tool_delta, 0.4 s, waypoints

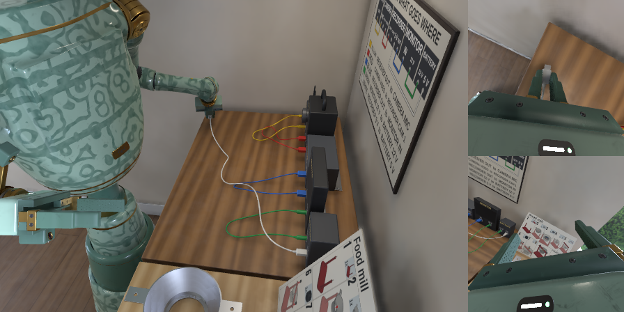R -200 354 325, 99 9 4, 9 -62 -78, 110. L -127 746 1243, -3 87 48, 100 0 7, 16. Base. Camera 1632, -2 62 79, 100 3 0

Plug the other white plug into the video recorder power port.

R500500500 L454546442478500540484 B500500500
